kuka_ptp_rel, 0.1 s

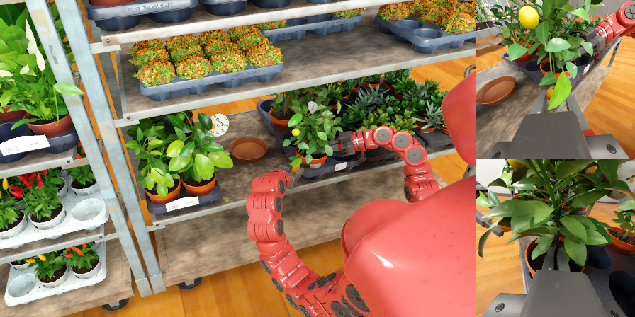R joints 7 16 4 21 70 -30 -46, 716 -1 595, 44 83 -34, 89 -44 6, 6. L joints 26 11 -5 33 55 -38 -24, 633 106 604, 64 -63 -43, -71 -70 -4, 34. Torso joints 188. Camera -211 519 1411, 75 -20 -63, -29 -96 -4

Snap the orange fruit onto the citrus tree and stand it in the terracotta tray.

R: GRIP(0.2)
L: PTP_REL {A1 -0.10, A2 0.11, A3 0.65, A4 -0.03, A5 1.16, A6 0.22, A7 0.73}
L: GRIP(29.8)
